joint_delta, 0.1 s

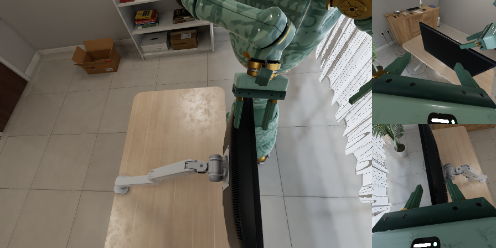R joints 100 -20 -88 69 -143 86 23, 454 248 1304, 56 32 -76, 67 -72 18, 59. L joints -20 43 74 142 -123 99 -37, 302 438 1362, 89 -17 -42, -23 -97 -10, 110. Torso joints 523. Camera 665 364 1769, -18 -45 -87, -73 66 -19

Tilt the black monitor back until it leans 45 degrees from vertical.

R474479489449496469489493 L500500500500500500500500
